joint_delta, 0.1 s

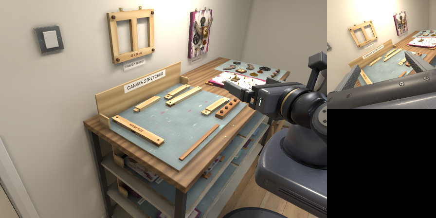R joints -93 20 112 -59 112 -38, 226 202 331, 83 -55 -10, -56 -83 -3, 110. Torso joints 514. Base. Camera 80 702 535, 56 -66 -50, -76 -65 1

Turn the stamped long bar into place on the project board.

R499502501502499503500 B500500500
